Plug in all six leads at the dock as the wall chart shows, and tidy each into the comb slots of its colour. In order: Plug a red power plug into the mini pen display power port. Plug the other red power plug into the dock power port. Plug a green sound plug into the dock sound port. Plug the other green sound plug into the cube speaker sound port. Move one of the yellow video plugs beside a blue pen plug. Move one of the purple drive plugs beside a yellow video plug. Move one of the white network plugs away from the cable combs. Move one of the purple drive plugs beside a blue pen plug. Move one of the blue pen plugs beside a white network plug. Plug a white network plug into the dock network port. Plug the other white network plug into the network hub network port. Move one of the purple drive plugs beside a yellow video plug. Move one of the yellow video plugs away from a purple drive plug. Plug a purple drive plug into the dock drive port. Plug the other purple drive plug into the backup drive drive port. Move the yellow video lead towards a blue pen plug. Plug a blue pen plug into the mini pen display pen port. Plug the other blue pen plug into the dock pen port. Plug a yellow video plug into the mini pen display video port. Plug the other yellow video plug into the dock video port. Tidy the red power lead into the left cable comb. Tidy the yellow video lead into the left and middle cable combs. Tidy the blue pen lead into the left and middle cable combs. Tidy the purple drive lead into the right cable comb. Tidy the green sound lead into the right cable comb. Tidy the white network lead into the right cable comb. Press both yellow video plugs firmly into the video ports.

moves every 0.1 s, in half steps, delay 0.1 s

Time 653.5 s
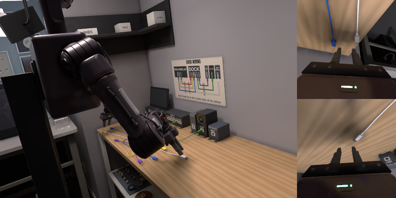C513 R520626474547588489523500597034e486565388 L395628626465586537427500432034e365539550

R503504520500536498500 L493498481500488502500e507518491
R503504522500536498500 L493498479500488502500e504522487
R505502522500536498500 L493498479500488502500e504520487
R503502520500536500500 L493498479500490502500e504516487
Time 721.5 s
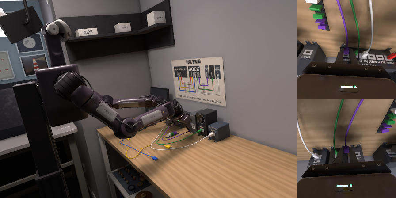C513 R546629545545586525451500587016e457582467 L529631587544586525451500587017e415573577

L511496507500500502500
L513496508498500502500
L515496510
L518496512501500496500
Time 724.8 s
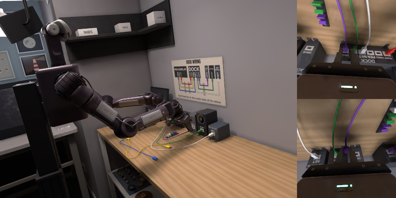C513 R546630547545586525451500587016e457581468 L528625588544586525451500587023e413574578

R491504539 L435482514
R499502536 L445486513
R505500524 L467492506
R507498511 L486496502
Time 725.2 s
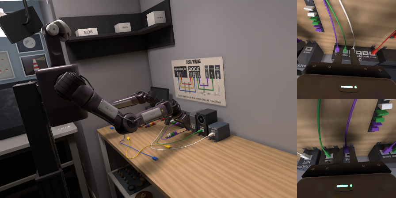C513 R545631555545586525451500587016e459578474 L514621591544586525451500587023e401582582

hold
L498498498
hold
hold
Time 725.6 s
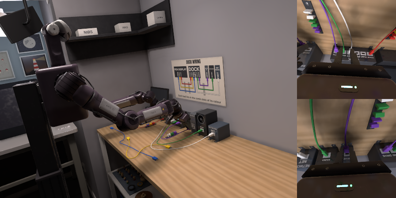C513 R546631557545586525451500587016e460576476 L513621591544586525451500587023e400583582

R498498500
R502498502500498500500
R504498503
R509496505500500502500
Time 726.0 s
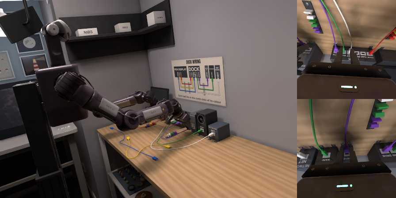C513 R546631557545586525450500587016e460576476 L513621591544586525451500587023e400583582

R511496507
R513496506
R515496508500500500500
R517496510502500498500
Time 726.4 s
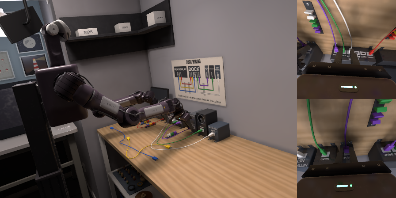C513 R548631558544586525450500587016e462573479 L512621591544586525451500587023e400583582

R517500510510500485500
R513500506515500476500
R513498506507500491500
R513494506497500508500
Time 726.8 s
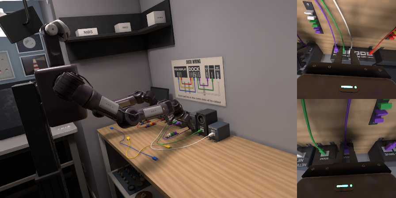C513 R549631559550582528451500587016e461574477 L512620591544586525451500587023e400582582

R513494506495500509500
hold
hold
R508496503
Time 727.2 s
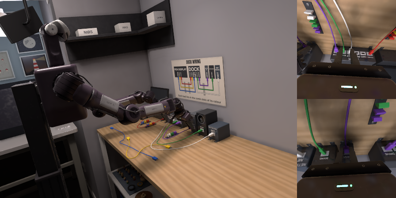C513 R549631559544586525451500587016e463570481 L512621591544586525451500587023e401582582

R502496502
R498496498502500498500
R494496497
R494496497
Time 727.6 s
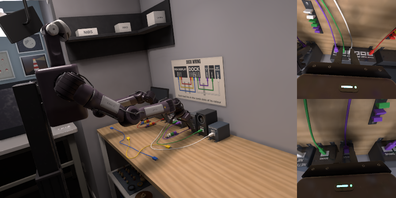C513 R549631559545586525451500587016e462572480 L513621592544586524451500587023e400582582

hold
hold
hold
R498496498
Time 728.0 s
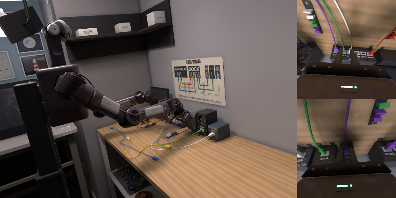C513 R549631559545585526451500587016e462573479 L513621592544586525451500587023e400583582

R500496500500500502510
R500496500500500500506
hold
R500496500
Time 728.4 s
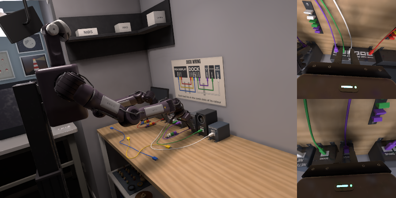C513 R549631559545586525451500587016e462572480 L513621591544586525451500587023e400583582

hold
hold
hold
R493490495
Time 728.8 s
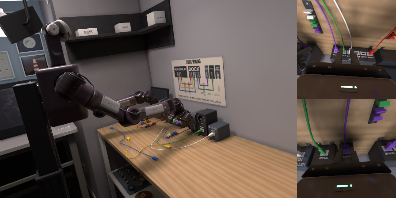C513 R550631559545586526450500587022e462572480 L513621591544586525451500587023e400583582

R489482491
R478472485
R463466479
R448462470
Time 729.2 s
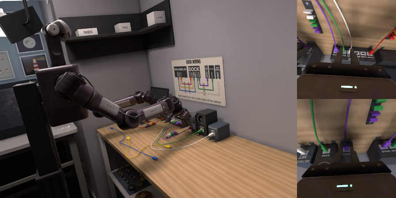C513 R546626557545585526451500587022e461575477 L513621592544586524451500587023e400583582

R439466464
R445476467
R463486477
R480494488
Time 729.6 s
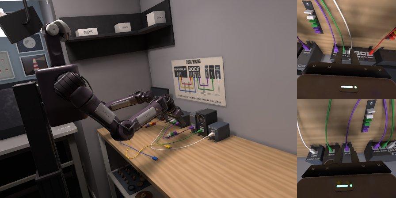C513 R535620550545585526450500587022e453584468 L513621591544586525451500587023e400583582

R494498497
hold
hold
hold
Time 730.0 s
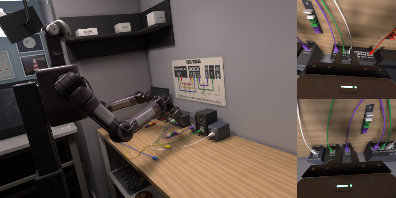C513 R534619550545586526451500587022e452586466 L513621591544586525451500587023e400582582

R496488499e506486503 L496490499e504488501
R498476498e506470503 L498476498e504474501
R500460498e506458503 L498460498e506460499
R498450498e505454505 L498450498e506456499
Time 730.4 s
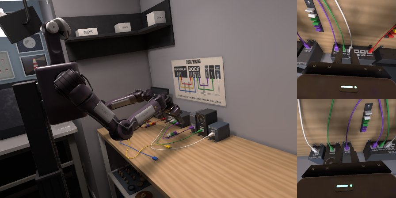C513 R534616550545586526450500587022e452583466 L513617591544586525451500587023e400580582

R498448498e503454508 L498448498e506456499
R498454498e503456506 L498452498e506456499
R498460498e504456503 L498458498e506456501
R498460498e504456503 L498460498e504456501
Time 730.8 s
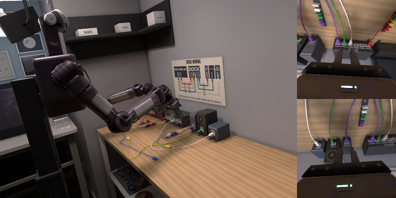C513 R533605550545585526451500587022e452574467 L513606591544586525451500587023e400571582

R498460498e503456506 L498460500e504456501
R498458498e503456506 L498458498e504456501
R498462498e504456503 L498462498e504456501
R498476498e504462501 L498476498e502462504
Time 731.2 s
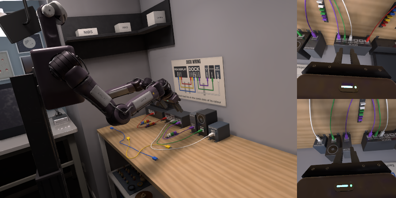C513 R534596550545586526450500587022e452565467 L513598591544586525451500587023e400562582

R498492498e504480501
Re504494503 L498498500
hold
hold
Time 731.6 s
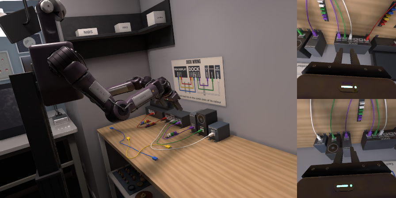C513 R533595550545586525450500587022e452560466 L513596591544586525451500587023e400557582

hold
B500498503
B500488513
B500473527
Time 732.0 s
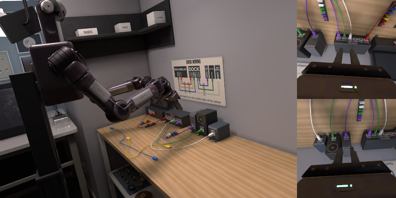C513 R533594551545586526450500587022e453560466 L512596592544586525450500587023e400558582

B500460539
B500454545
B500454545
B500461539
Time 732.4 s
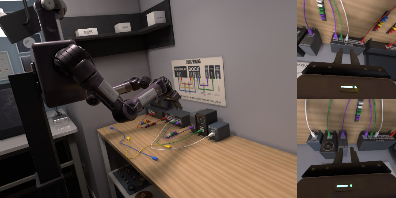C513 R534594553541585531440500580022e462561461 L508596592540586530440500580023e397557570

B500473528
B500488513
hold
R493496505500500500500
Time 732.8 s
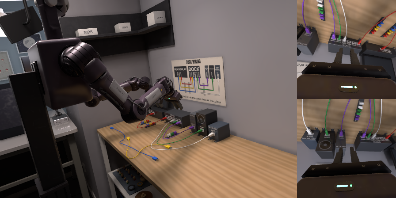C513 R534595555539586534434500575022e470560458 L505596592538586533435500576023e396558561

hold
hold
hold
hold
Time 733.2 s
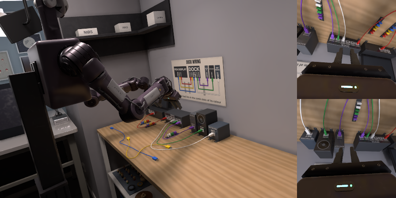C513 R533594556539586534434500575022e470560458 L504596593538586533435500576023e396558561

hold
hold
hold
R485504492498500500497 L496502499
